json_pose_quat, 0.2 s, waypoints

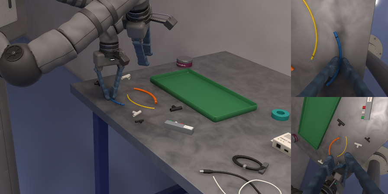R 576 5 1055, 0 47 -88, 0 -88 -47, 26. L 428 102 862, 0 0 -100, -74 -67 0, 3. Camera 869 -1079 1446, -23 88 -42, 96 27 3
{"right": {"position": [0.576, 0.005, 1.055], "rotation": [0.243, -0.970, 0.000, 0.000], "gripper": 0.026}, "left": {"position": [0.428, 0.102, 0.862], "rotation": [0.000, -0.914, 0.406, 0.000], "gripper": 0.003}}

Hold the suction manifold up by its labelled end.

{"right": {"position": [0.577, 0.005, 1.054]}, "left": {"position": [0.428, 0.102, 0.892], "rotation": [0.000, -0.914, 0.406, 0.002], "gripper": 0.000}}
